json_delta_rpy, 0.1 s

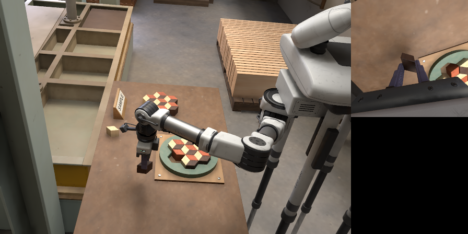R 725 159 125, 0 0 -100, -10 -99 0, 30. Base. Camera 683 1073 1020, -4 -80 -59, -100 -1 9

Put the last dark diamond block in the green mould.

{"arm": {"position": {"x": -15.9, "y": -14.8, "z": 0.2}, "rotation": {"roll": -0.1, "pitch": 0.1, "yaw": 0.9}, "grip": 0.00}}
